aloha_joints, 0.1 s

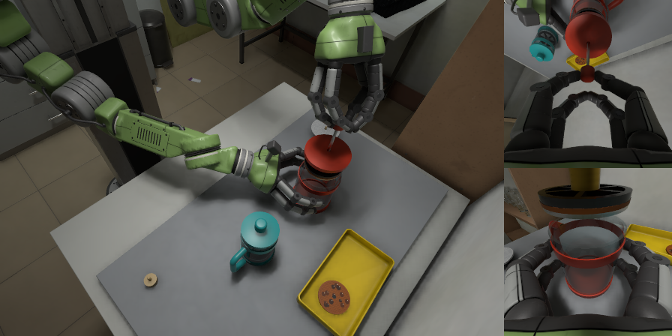R joints -19 -8 63 39 51 -29 52, 695 91 69, 78 58 -24, 60 -80 0, 92, tips 18 -54 147, 18 54 147, -18 54 147, -18 -54 147. L joints -5 40 52 44 65 -135 -59, 708 86 274, 45 -28 -85, 53 85 0, 15, tips 19 14 145, 18 -17 145, -18 -4 146, -18 4 146. Torso joints 694. Base. Camera 825 -265 600, -39 44 -81, 71 70 4
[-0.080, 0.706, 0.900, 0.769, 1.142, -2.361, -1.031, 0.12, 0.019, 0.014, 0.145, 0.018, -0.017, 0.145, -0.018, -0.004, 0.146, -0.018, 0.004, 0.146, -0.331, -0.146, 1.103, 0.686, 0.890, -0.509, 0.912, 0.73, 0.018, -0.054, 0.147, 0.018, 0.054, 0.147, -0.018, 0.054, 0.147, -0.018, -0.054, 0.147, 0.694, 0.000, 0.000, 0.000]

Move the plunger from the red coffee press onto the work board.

[-0.080, 0.706, 0.903, 0.768, 1.144, -2.364, -1.028, 0.00, 0.018, -0.017, 0.126, 0.018, 0.027, 0.116, -0.018, 0.039, 0.109, -0.018, -0.038, 0.109, -0.326, -0.177, 1.120, 0.705, 0.893, -0.517, 0.914, 0.75, 0.018, -0.056, 0.147, 0.018, 0.056, 0.147, -0.018, 0.056, 0.147, -0.018, -0.056, 0.147, 0.694, 0.000, 0.000, 0.000]
